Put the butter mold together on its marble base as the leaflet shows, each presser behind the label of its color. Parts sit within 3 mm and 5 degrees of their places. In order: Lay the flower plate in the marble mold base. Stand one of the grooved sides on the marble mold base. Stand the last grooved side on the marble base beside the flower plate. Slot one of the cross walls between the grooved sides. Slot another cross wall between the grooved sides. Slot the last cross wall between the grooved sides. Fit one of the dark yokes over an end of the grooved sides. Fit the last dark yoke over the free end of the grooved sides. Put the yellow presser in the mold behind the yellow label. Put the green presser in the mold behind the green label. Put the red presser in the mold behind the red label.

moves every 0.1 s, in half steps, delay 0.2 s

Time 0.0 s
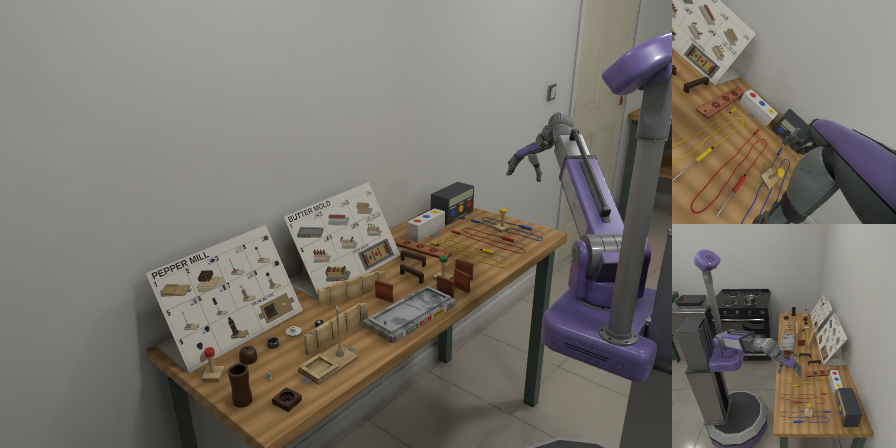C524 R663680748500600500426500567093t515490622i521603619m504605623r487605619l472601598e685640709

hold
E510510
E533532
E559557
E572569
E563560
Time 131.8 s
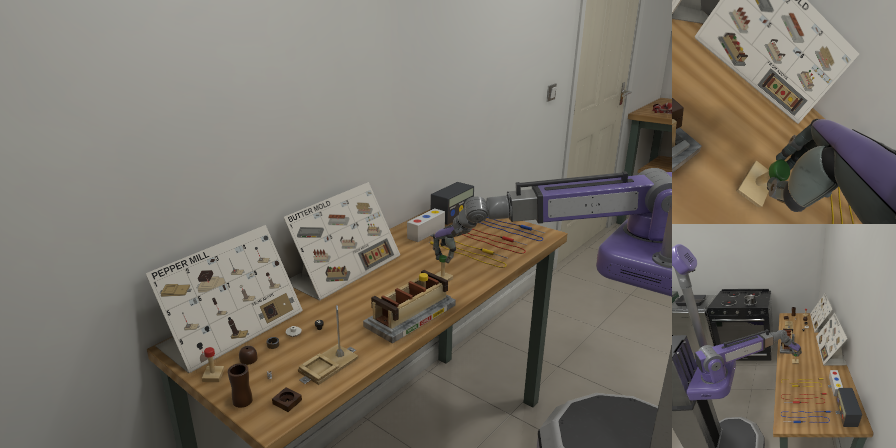C524 R581729689500600500431500572021t517530623i521567623m504565623r492531578l482532571e628676669

Rt500516495m500496498
hold
R501496502
R501484502
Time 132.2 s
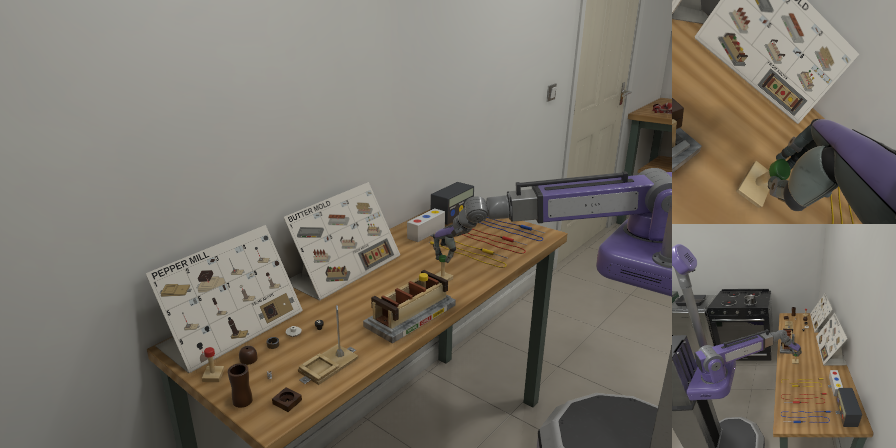C524 R581729689500600500431500572020t516531623i521568623m504566623r492531578l482532571e628676669

R500464500t498502499m501499500
R497440492t498503498m501498499
R490422483t498504498m501497499
R478414466t500509497
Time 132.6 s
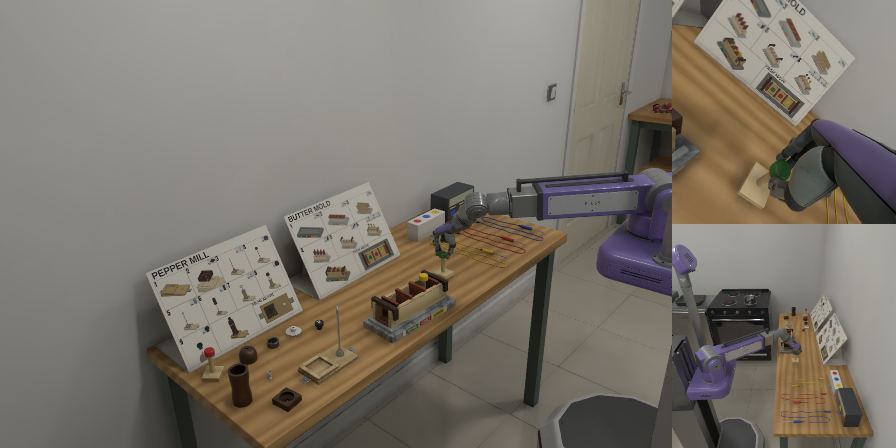C524 R581724689500600500431500572022t515530623i521567623m504566623r492531578l482532571e628673669

R468414452501502502500t501513497m500496499
R457426437t503516496
R450440427
R446450421498502501500
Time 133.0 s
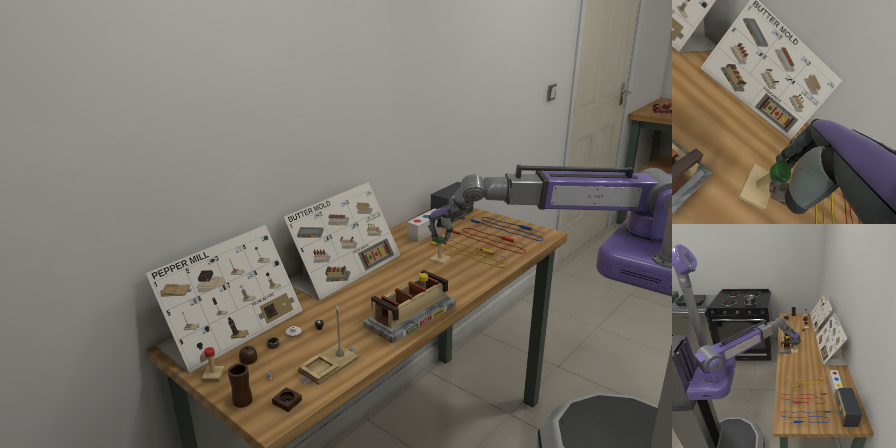C524 R575706680500600501432499573021t513530622i521566623m504566623r492531578l482532571e623659663

R443460418t500504499m500498499
R441468414t500505499
R441476414500502500500t501507498m499496498
R440478413t502511496
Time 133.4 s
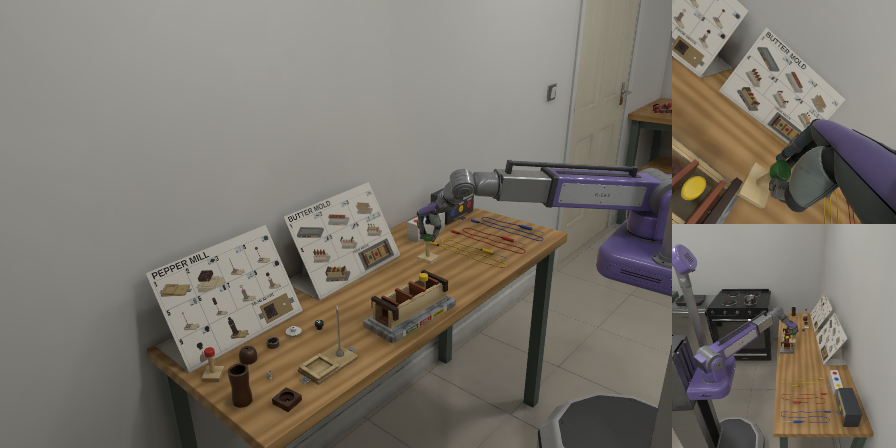C524 R561695660500600500433500574022t514529623i521566623m504566623r492531578l482532571e608648644

R440478413t503514495m500496498
R439482411498502501500t503516494m501496499
R441490414
R447502420
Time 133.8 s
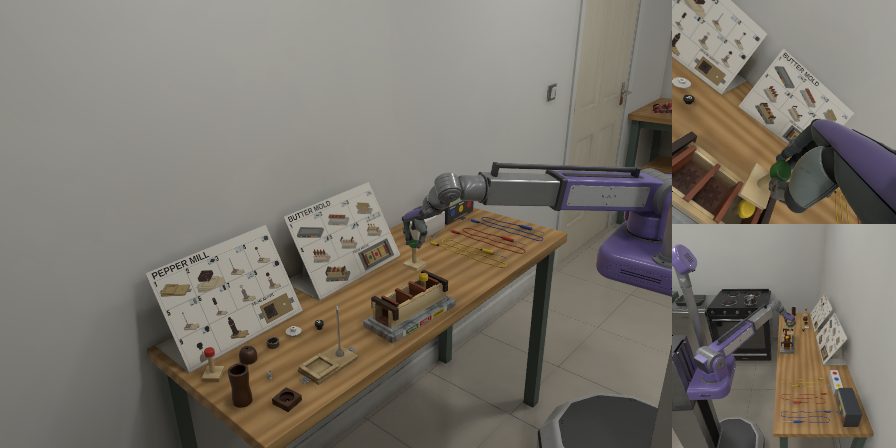C524 R548691642500600501433499575020t515530622i521566623m503566622r492531578l482532571e596645631

R456514431500502503500
R468530452
R481542470
R493542487
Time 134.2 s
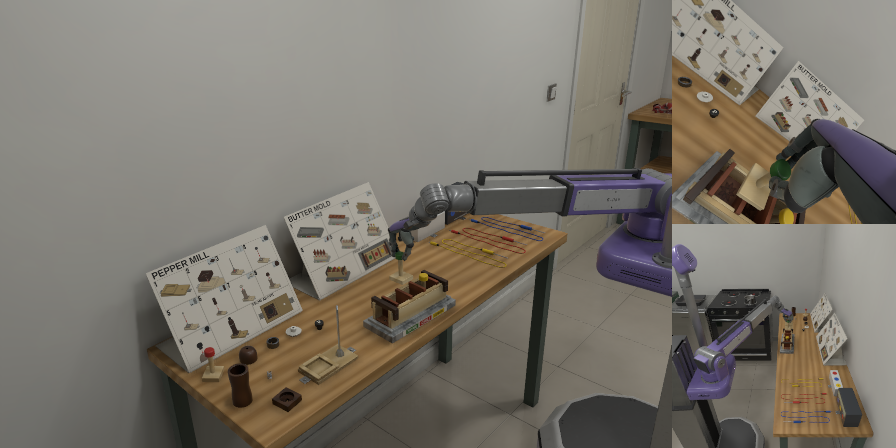C524 R537693626499600501435499576020t515532622i521567623m504566623r492531578l482532571e584645615

R499532498
R501518502
hold
hold
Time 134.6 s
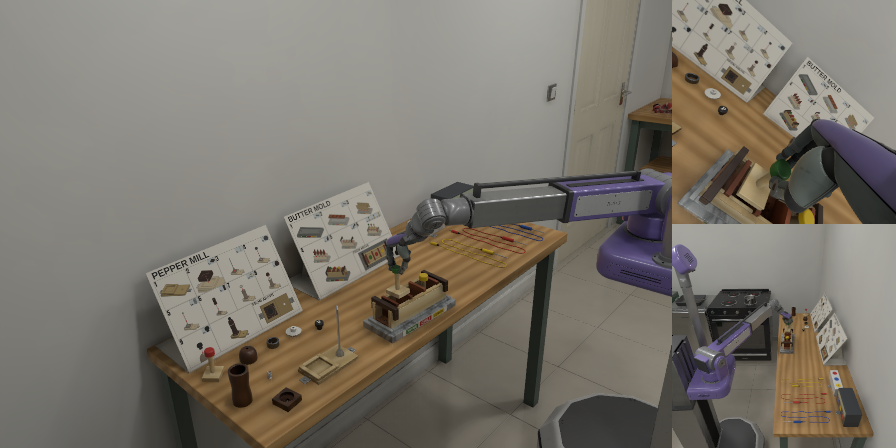C524 R535702623499600500435499576020t515532622i521567623m504566623r492531578l482532571e581653611

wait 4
R503498500501500502500
R504500499503502505500
R503502498503502505500
R503502498503502505500
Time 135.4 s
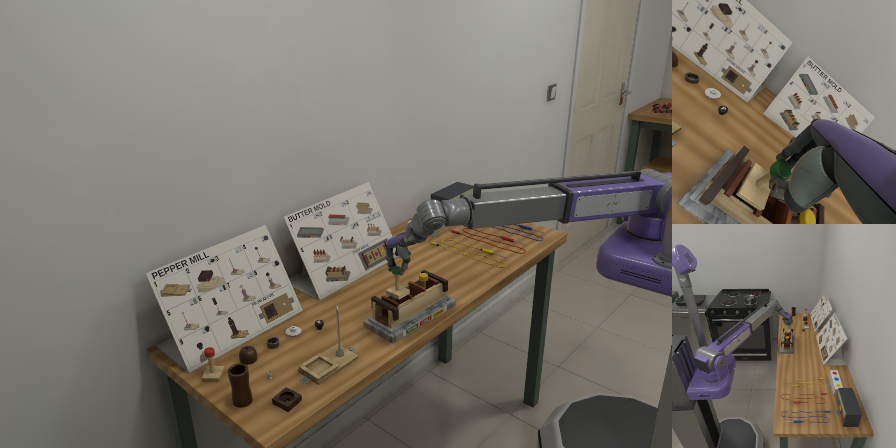C524 R535702623498600501435498576020t515532622i521567623m504566623r492531578l482532571e581654611

R502508499
R503512500
R503514500
R503516500
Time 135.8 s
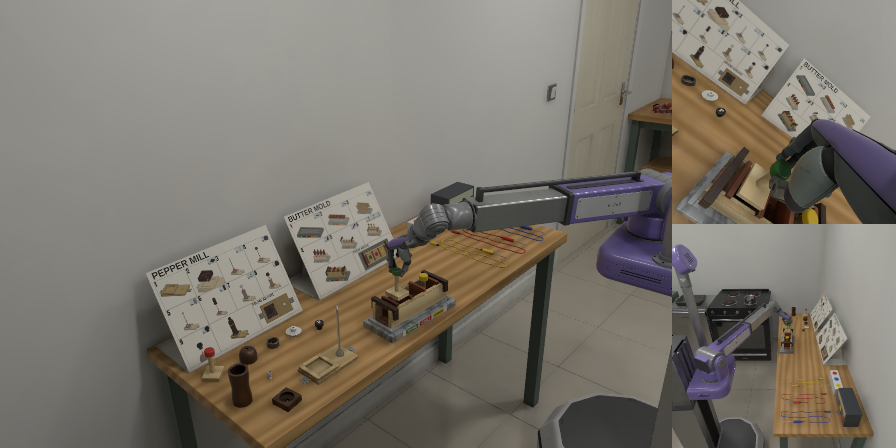C524 R535704623495600503436495577020t515532622i521567623m504566623r492531578l482532571e583656610

R501526502
R501536502
R503542500
R503544500
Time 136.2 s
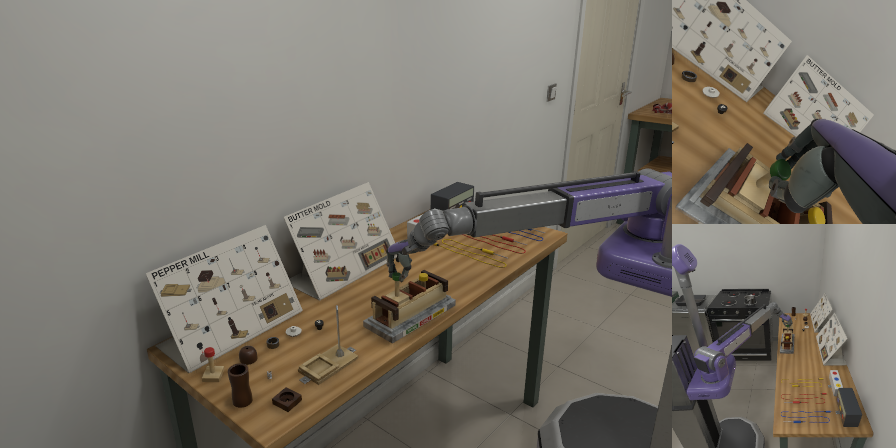C524 R535708623495600503436495577020t515532622i521567623m504566623r492531578l482532571e583660610

R503538500
R503528500
R501514502
hold
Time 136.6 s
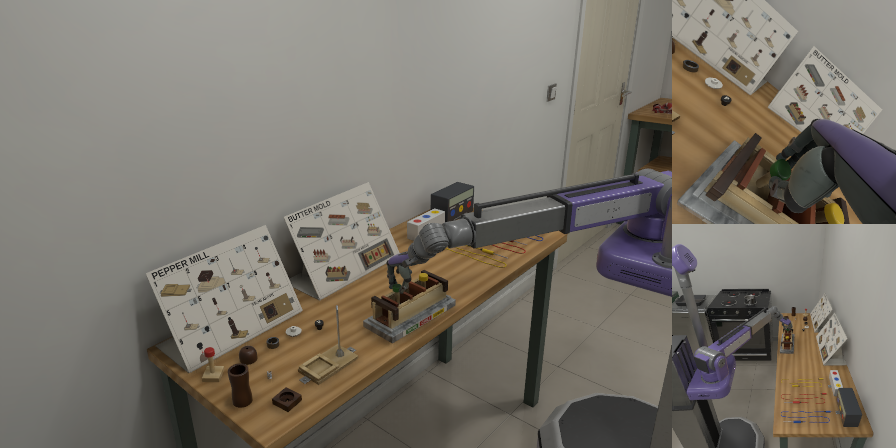C524 R535718623495600503436495577020t515532622i521567623m504566623r492531578l482532571e583669610

R503498500
hold
Rt499501500i500495499m500499500
Ri500498500
R501500502t500501500i500501500m500501500
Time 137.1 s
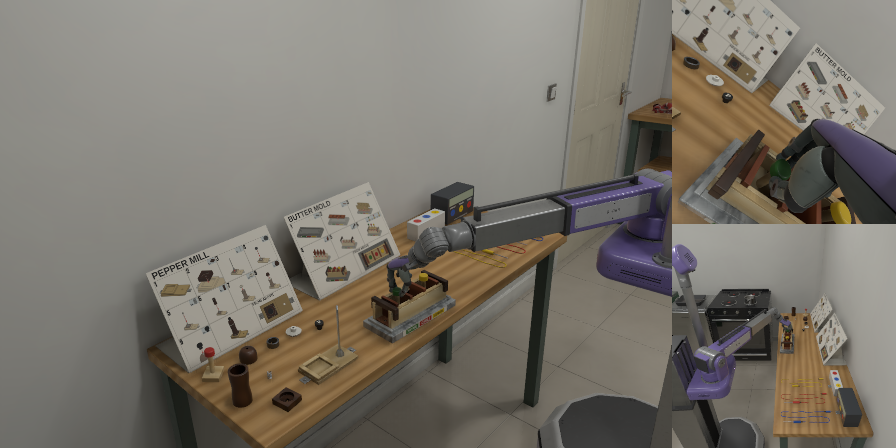C524 R535720623495600503436495577020t516532622i521567623m504566623r492531578l482532571e583670610

Rt500501499
R503498500t500500499i500501500m500501500
Rt500499500i499501500m500501500
R501494502t500497500i499504500m500503500
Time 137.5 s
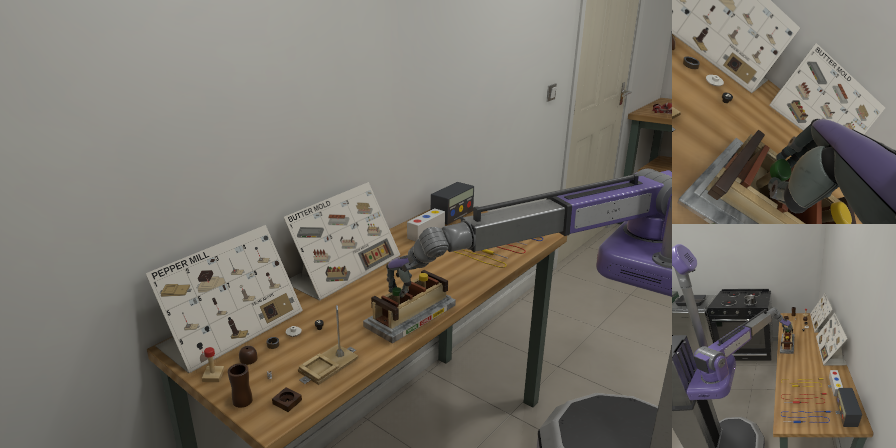C524 R535720623495600503436495577023t515530622i521569624m504568623r492531578l482532571e583671610

R501482502t500493500i500511499m500506499
R501470502t500490500i502508499m501509499
R502462503i503503499m502506500
R501462512t500496500m502502500
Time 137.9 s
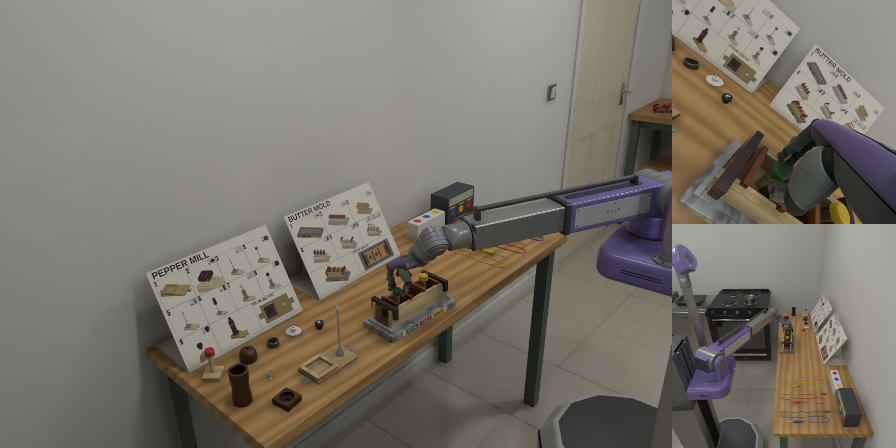C524 R535718623495600503436495577034t515525622i521576624m504572623r492531578l482532571e583668610

R498472528500498500500i501499500
R497484547500494500500
R494496568500492500500
R493506583500492500500
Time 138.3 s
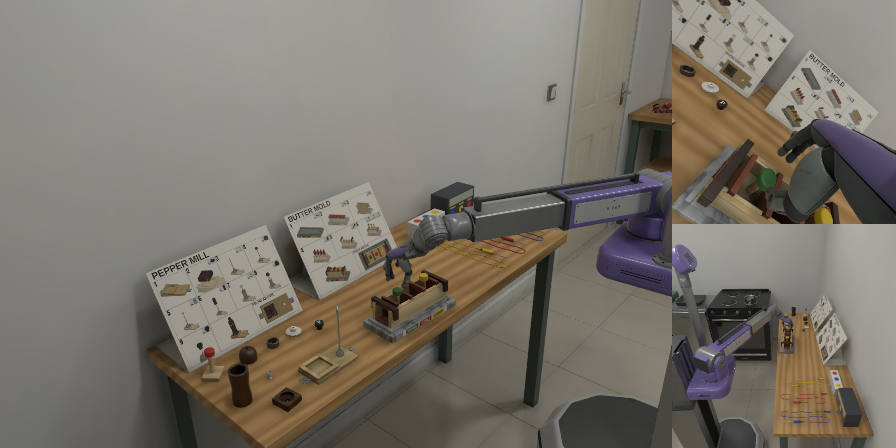C524 R535712627495600503435495576042t515519622i523577623m506576623r492531578l482532571e583663615

R491510595499492498500
R491510597499492498500
R491510595499492498500
R492510589500492500500
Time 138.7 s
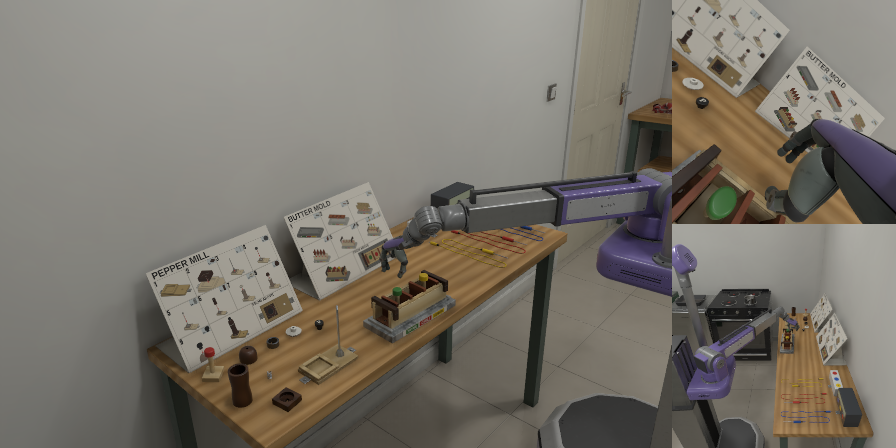C524 R533713643496600502431496572042t515519622i523577623m506576623r492531578l482532571e582664629

R493508579500492500500
R495506565500494500500
R498504546500496500500
R499502530500496500500
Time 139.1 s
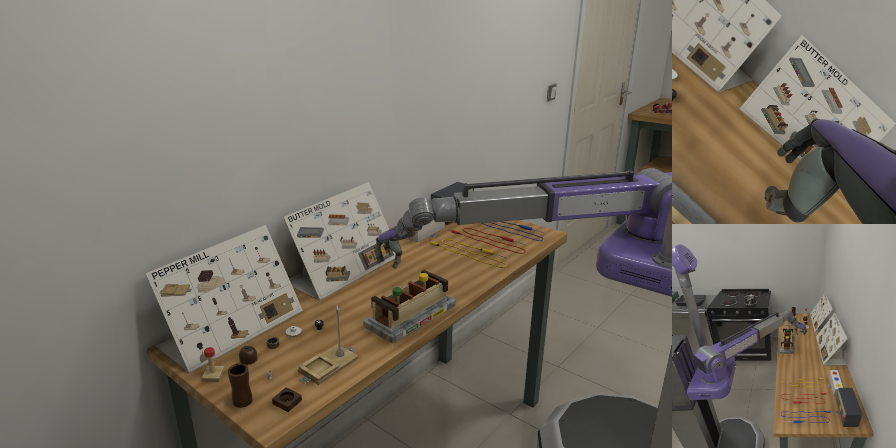C524 R531716664497600501426497567042t515519622i523577623m506576623r492531578l482532571e580666650

R502500516
hold
hold
hold
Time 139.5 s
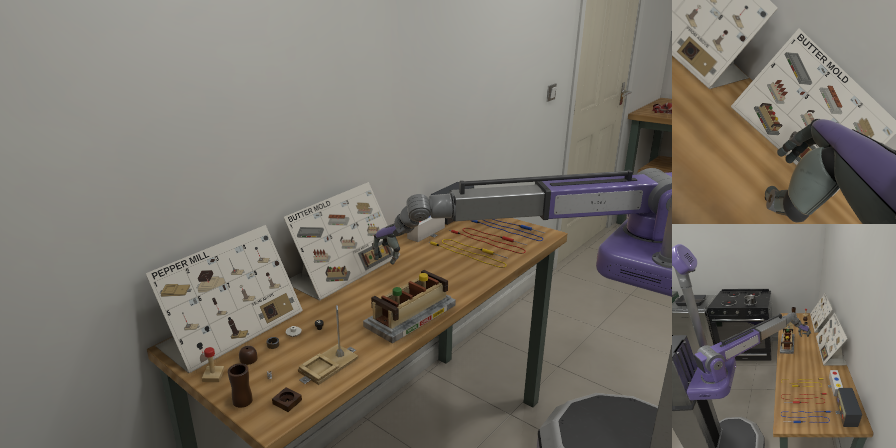C524 R530716669497600501425497566042t515519622i523577623m506576623r492531578l482532571e580667654

hold
B500501500
B500505500
B500510500
B499516500
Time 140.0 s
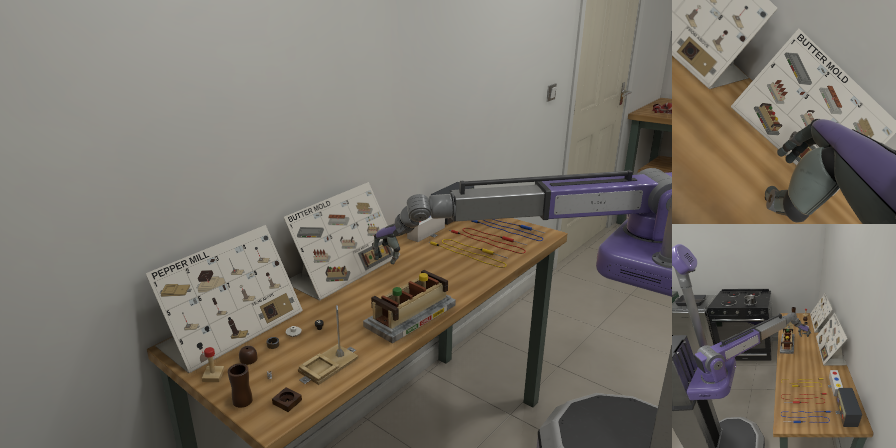C524 R530716669497600501425497566042t515519622i523577623m506576623r492531578l482532571e580667653

B499522500
B499527500
R501498502 B498531500
B498536500
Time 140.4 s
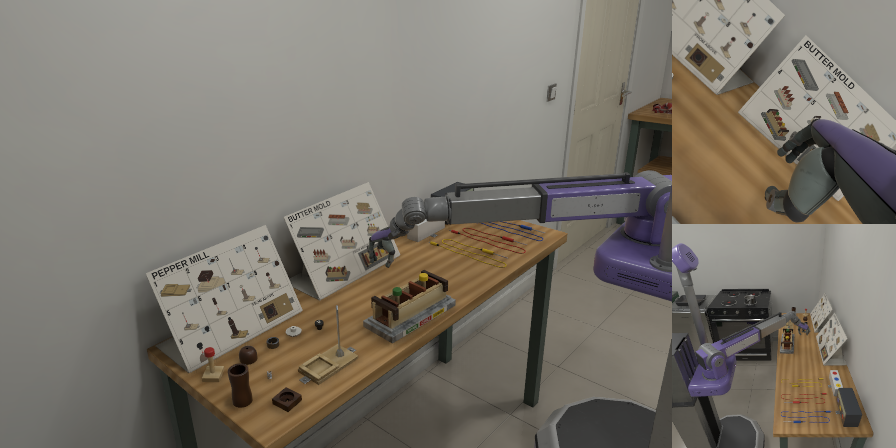C524 R525716663497600501425497566042t515519622i523577623m506576623r492531578l482532571e576667648

B498541500
B498545500
B498549500
B498552500
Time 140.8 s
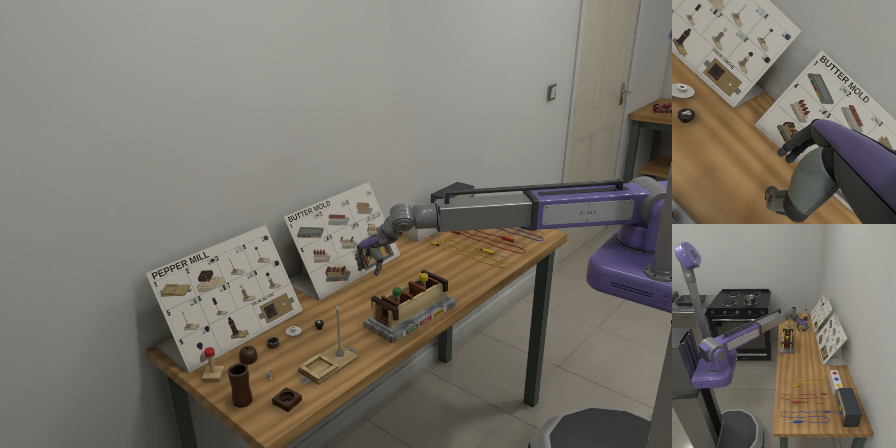C524 R512717648497600501425497566042t515519622i523577623m506576623r492531578l482532571e562667632

B498556500
B497559499
B497561499
B497564500
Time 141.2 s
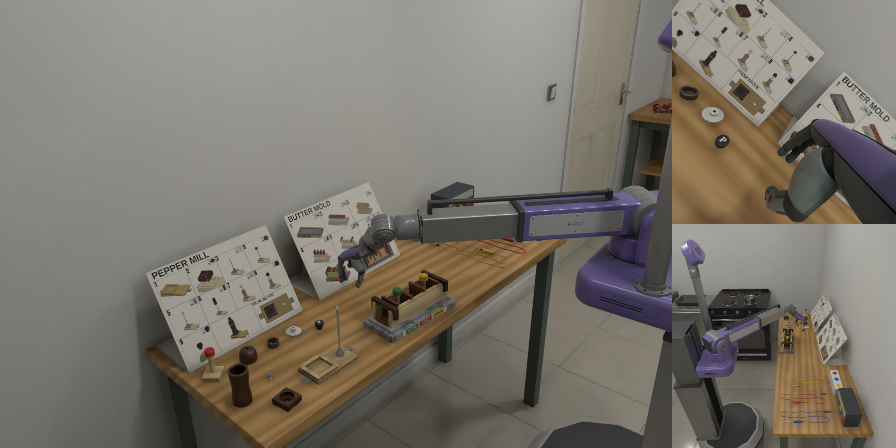C524 R498717632497600501425497566042t515519622i523577623m506576623r492531578l482532571e551667619

B497565500
B497567500
B497568500
B497569500
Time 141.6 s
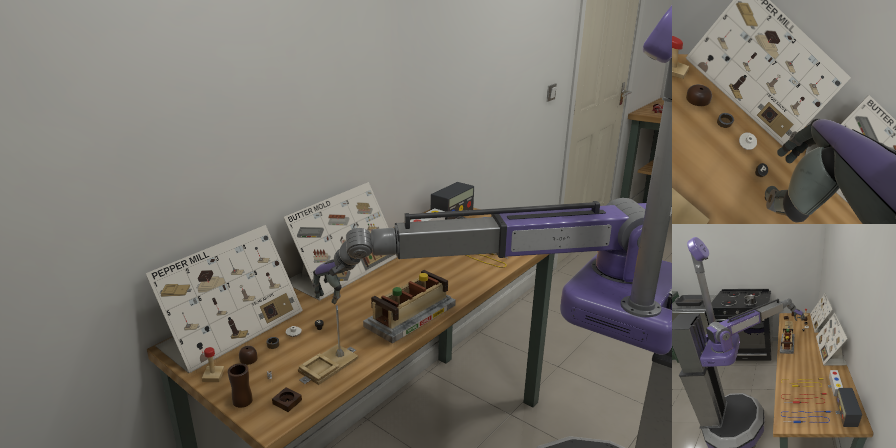C524 R478716607497600501425497566042t515519622i523577623m506576623r492531578l482532571e528667592

B497568500
B497568500
B497567500
B497566500
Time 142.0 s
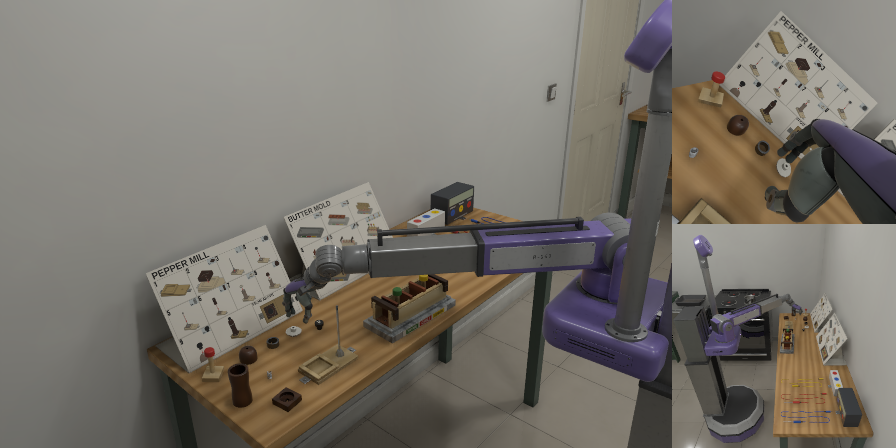C524 R461717587497600501425497566042t515519622i523577623m506576623r492531578l482532571e513667574

B497562499
B497562499
B498559500
B498556500
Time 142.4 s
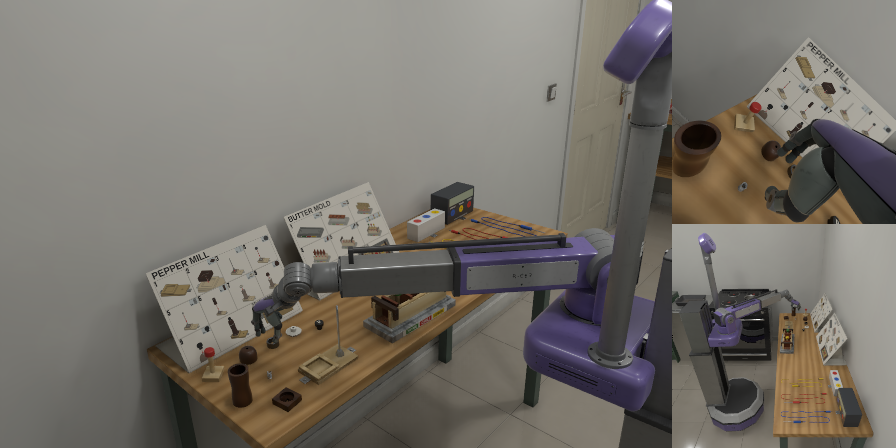C524 R440716563497600501425497566042t515519622i523577623m506576623r492531578l482532571e490667547

B498552500
B498549500
B498545500
B498541500
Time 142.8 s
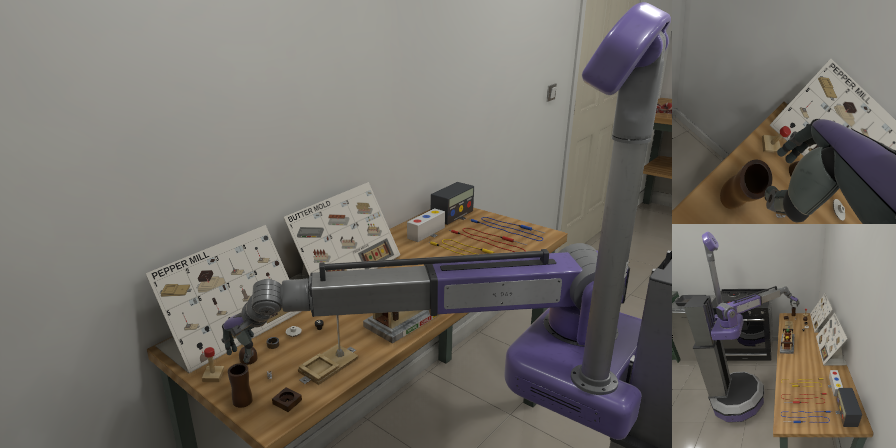C524 R426716547497600501425497566042t515519622i523577623m506576623r492531578l482532571e479667534

B498536500
B499531500
B499527500
B499521500
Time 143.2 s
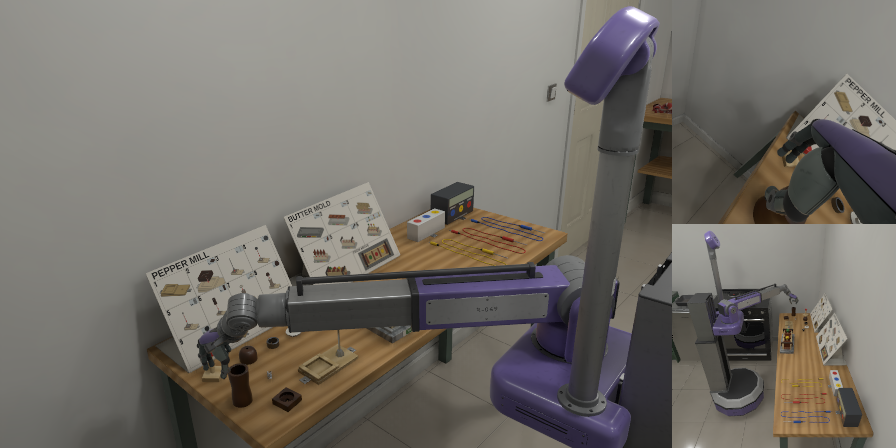C524 R415716534497600501425497566042t515519622i523577623m506576623r492531578l482532571e467667519

B499515500
B500510500
hold
hold
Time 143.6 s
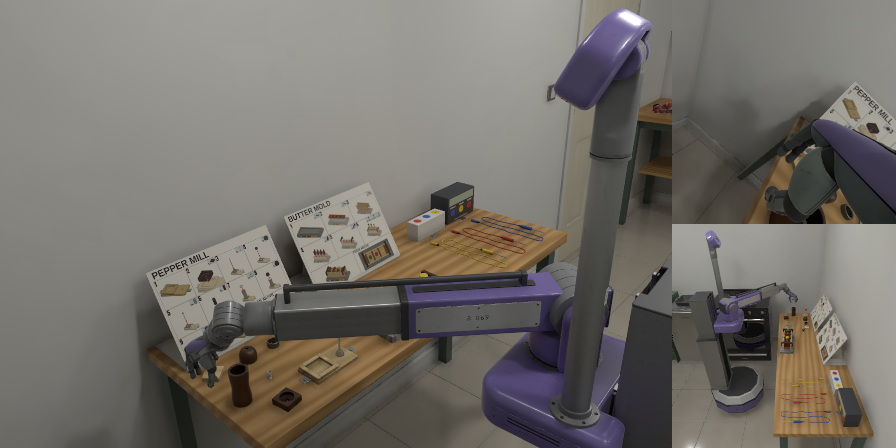C524 R410716527497600501425497566042t515519622i523577623m506576623r492531578l482532571e461667512

hold
hold
hold
R501498514500498500500
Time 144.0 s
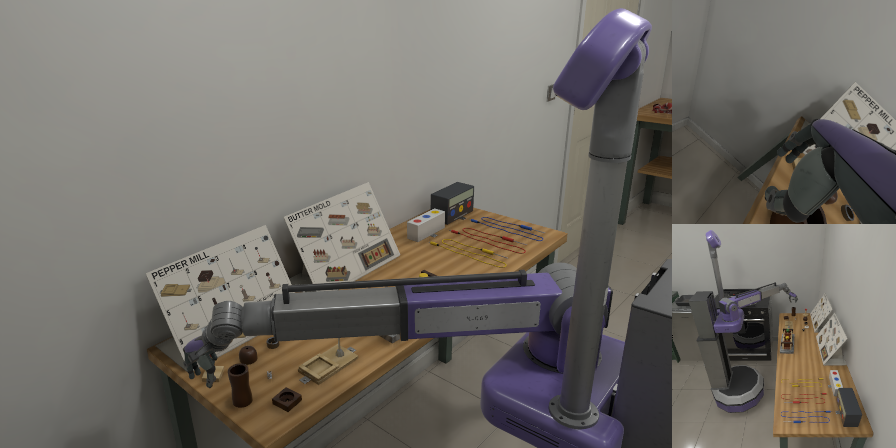C524 R409716527497600501425497566042t515519622i523577623m506576623r492531578l482532571e460667511

R499496533
R495496555500494500500
R493496572499492498500
R490496586499492498500
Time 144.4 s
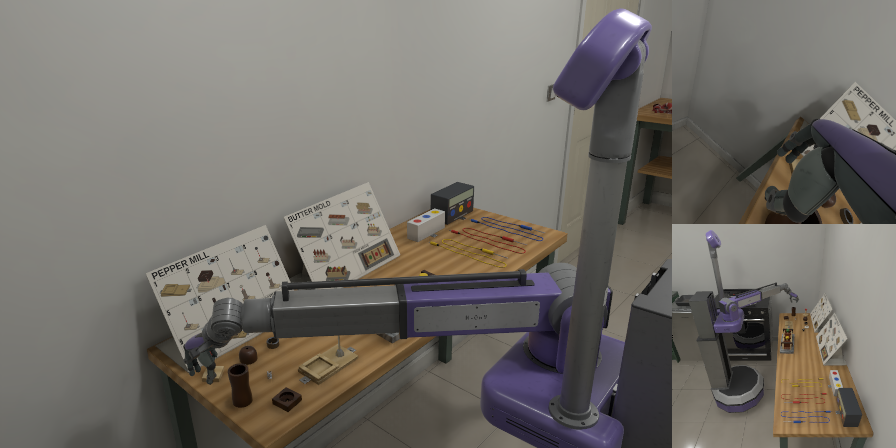C524 R409716531497600501424497565042t515519622i523577623m506576623r492531578l482532571e459667514

R489496594499490498500
R490496599499490498500
R490496596500490500500
R492500587502492499500
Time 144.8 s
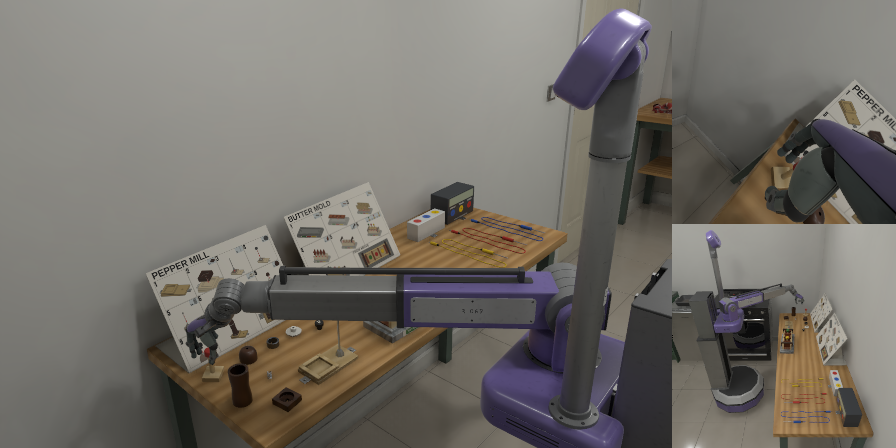C524 R406716551499600500419499559042t515519622i523577623m506576623r492531578l482532571e457666531

R495504575502494499500
R497512551500494500500
R499520533
R500524517
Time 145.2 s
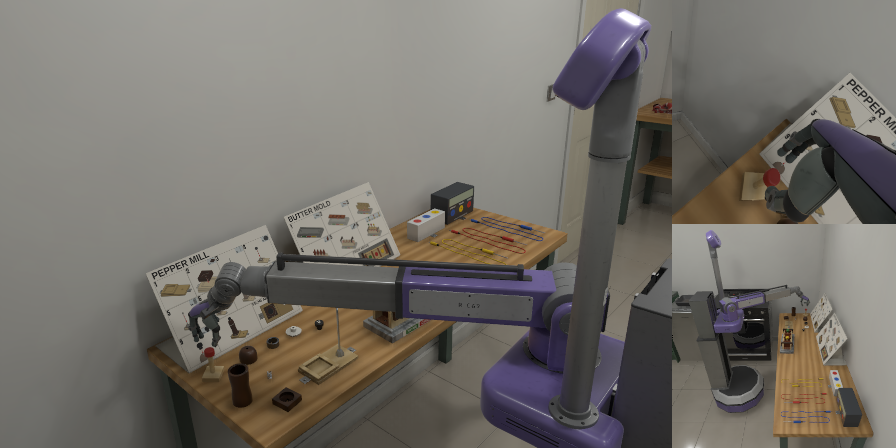C524 R404717568500600500416500554042t515519622i523577623m506576623r492531578l482532571e454666549

R501522504
R504512499
R504504499
hold
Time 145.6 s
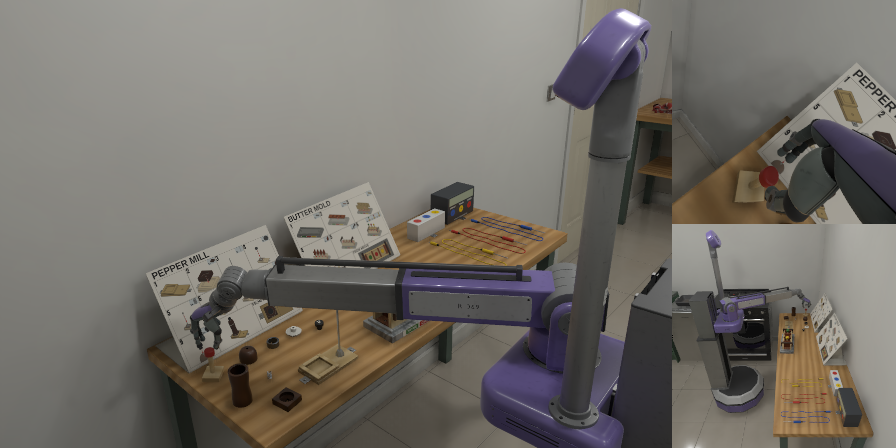C524 R403723571500600500415500553042t515519622i523577623m506576623r492531578l482532571e454671554

hold
hold
R502498499500492500500
R500500500500488500500
R500508500500488500500
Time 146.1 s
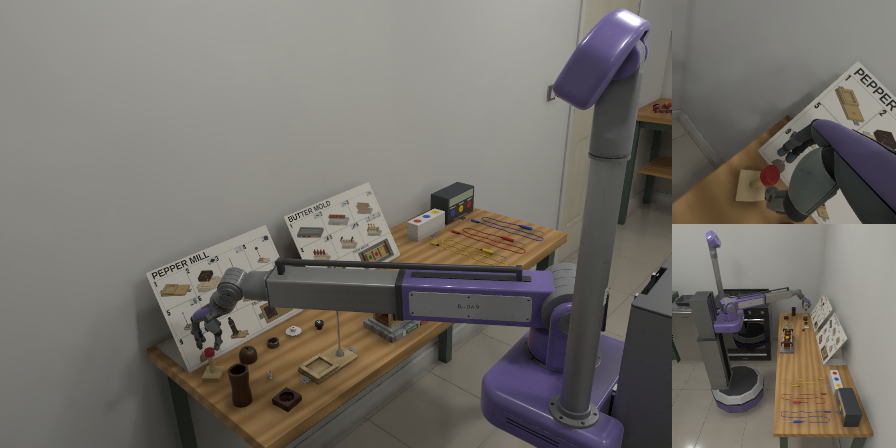C524 R403723571500600500415500553042t515519622i523577623m506576623r492531578l482532571e454672554

R502516499500490500500
R503522500
R504524502
R503516500
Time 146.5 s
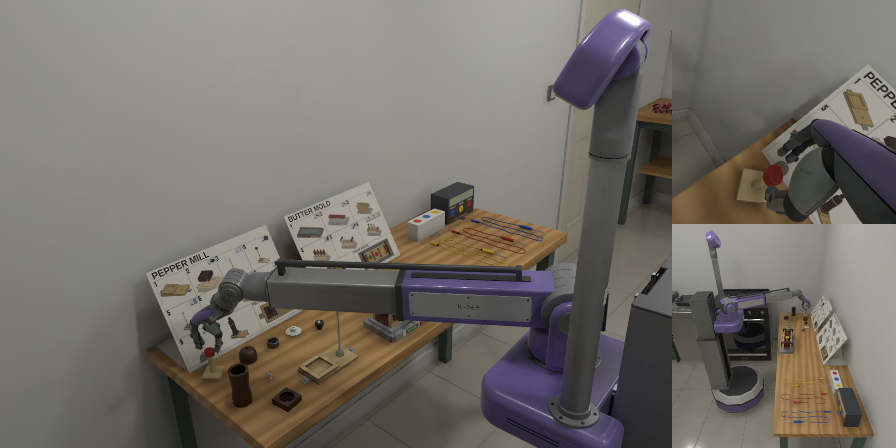C524 R403725571501600500411500546042t515519622i523577623m506576623r492531578l482532571e454674555

hold
hold
hold
Rt502513500i498494500m498492500
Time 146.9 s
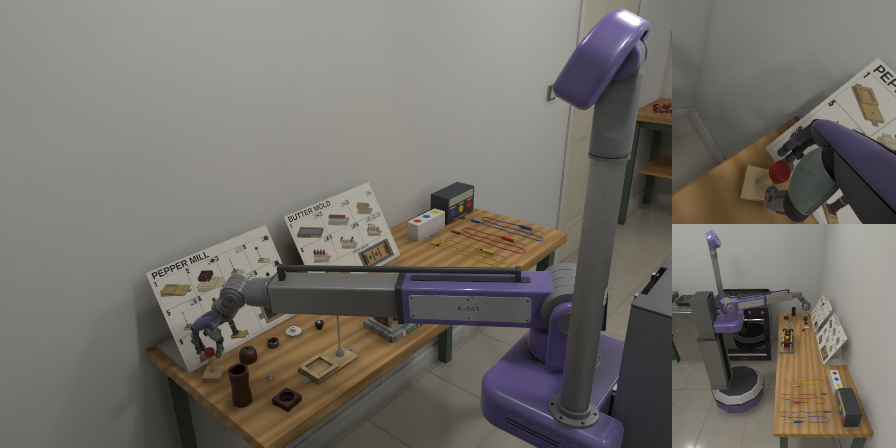C524 R403729571500600500411500545042t515519622i523577623m506576623r492531578l482532571e454677556

hold
Ri499494500m499492500
Ri499494500m500495500
Rt500502500i500494500
Rt500504500i500494500m500496500
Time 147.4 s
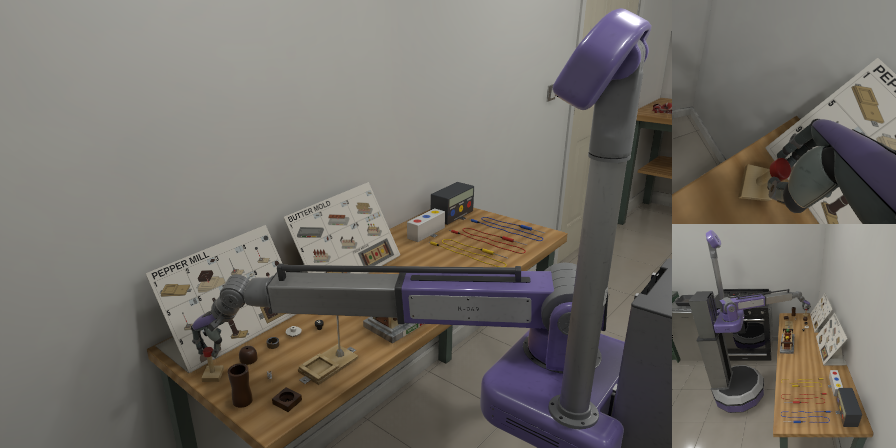C524 R403729571500600500411500545024t517531622i521571623m504568623r492531578l482532571e454677556

Rt500506500i500492499m500495500
Rt500508498i499490498m500494499
Rt500511497
Rt500513495m500496498
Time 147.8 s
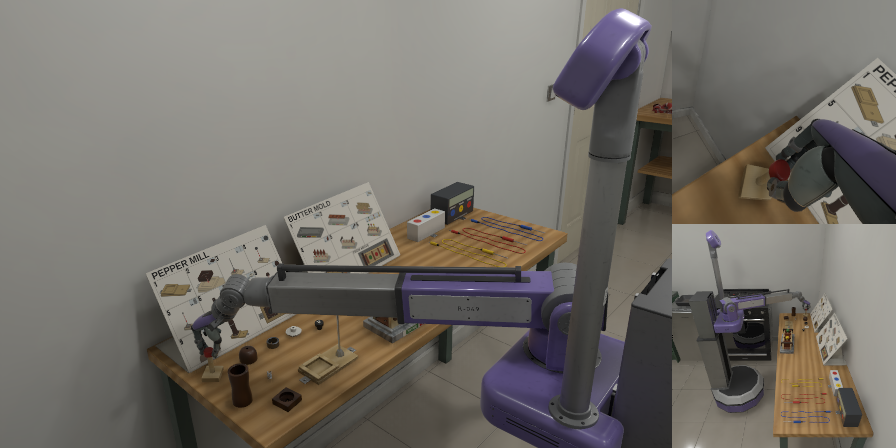C524 R403729571500600500411500545021t516529623i522567623m504565623r492531578l482532571e454677556

Rm500497498
hold
R503494500
R503482500
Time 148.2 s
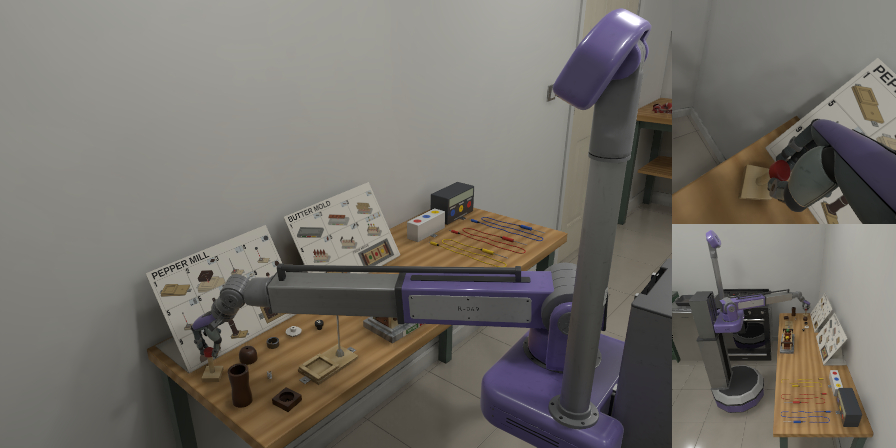C524 R403729571501600500411500545020t516530623i521566623m504564623r492531578l482532571e454677556

R507466503501502502500
R523452508501510502500
R541442515500518500500
R563444526498528501500
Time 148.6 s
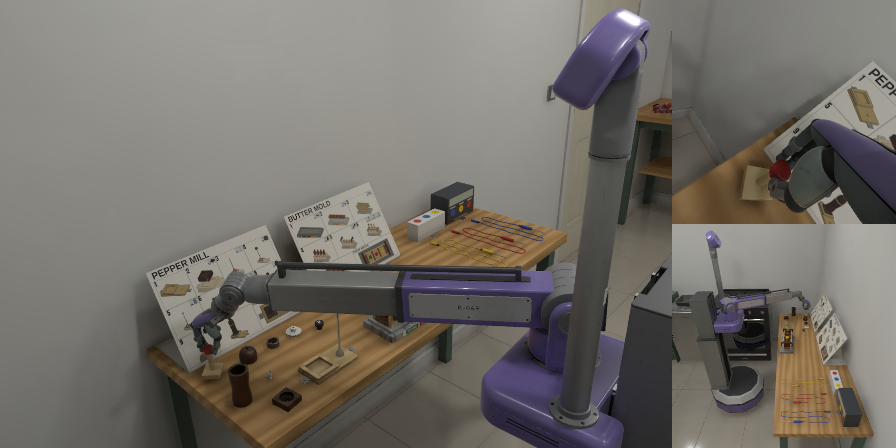C524 R403726571500600500411500546020t515530622i521566623m504565623r492531578l482532571e454674555

R582452535500538500500
R592462539500544500500
R598472540499546498500
R599476542500546497500
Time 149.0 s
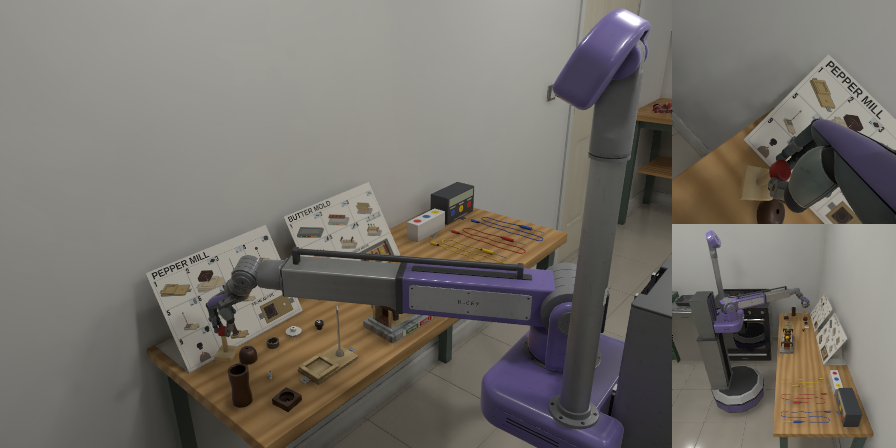C524 R416715577500600500422500563020t515530622i521566623m504565623r492531578l482532571e465665555

R600478544502548499500
R600480544502548499500
R599480542500546497500
R600480544499546498500
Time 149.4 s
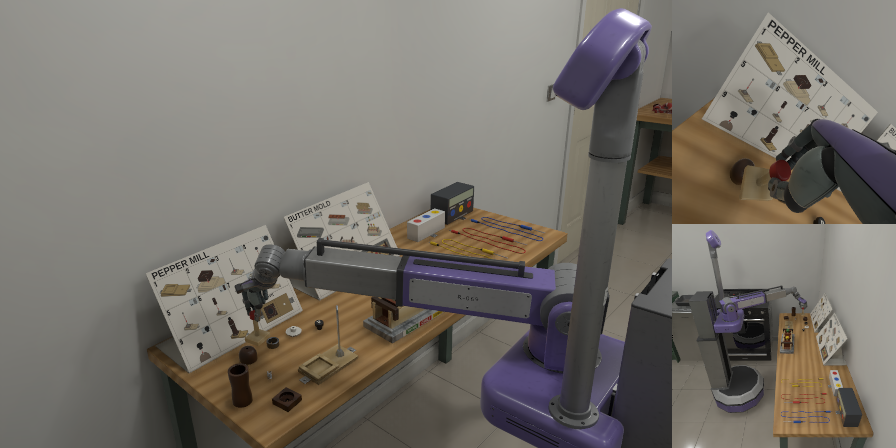C524 R439709587499600500453500588020t515530622i521566623m504565623r492531578l482532571e482660557

R599480542499546498500
R602480542500548497500
R599480542500548497500
R599480542500548497500
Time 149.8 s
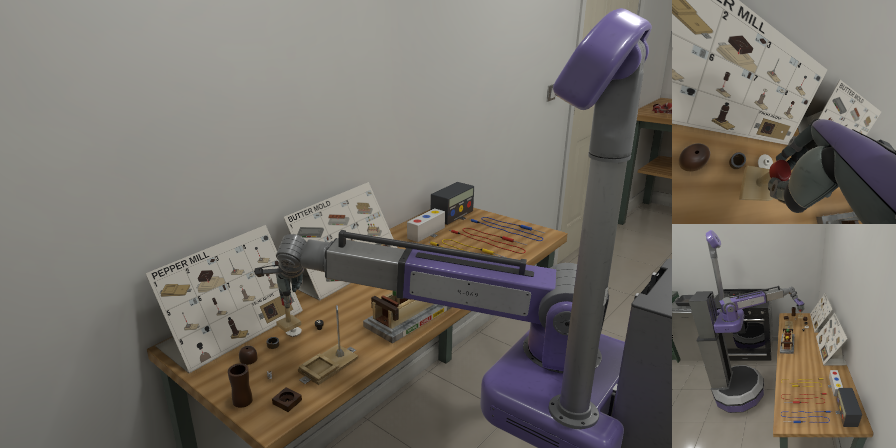C524 R458706595499600499481501598020t515530622i521566623m504565623r492531578l482532571e491657560

R600480544502548499500
R599480542500546500500
R600480544499546498500
R602480545499548498500
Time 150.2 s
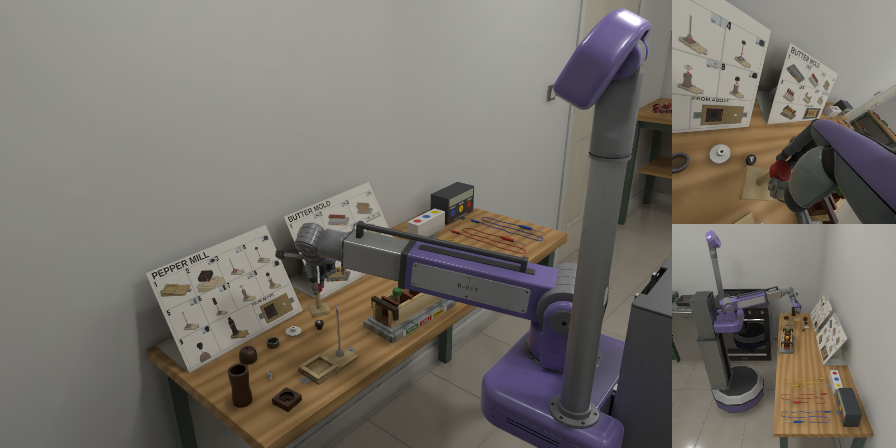C524 R480702604499600500517500598020t515530622i521566623m504565623r492531578l482532571e502654566

R599480545500548497500
R598480543500546497500
R599480542499546498500
R599480542499548498500
